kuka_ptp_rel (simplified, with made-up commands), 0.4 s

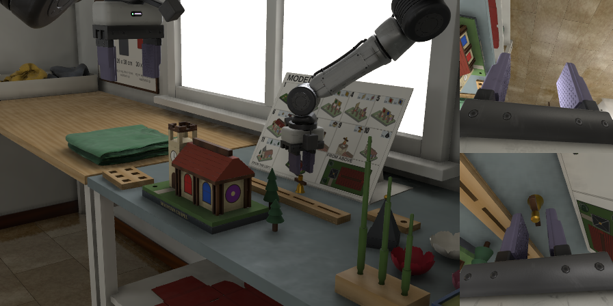R joints 27 28 -66 58 45 -54 47, 427 -265 64, 0 0 -100, -24 -97 0, 26. L joints -10 50 -22 138 40 -100 -133, 260 291 358, 0 0 -100, 2 100 0, 62. Torso joints 671. Base. Camera -524 707 459, 76 -60 -26, -62 -79 1

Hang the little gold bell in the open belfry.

R: PTP_REL {A1 -0.07, A2 -2.57, A3 0.09, A4 -5.44, A5 0.45, A6 2.58, A7 -2.29}
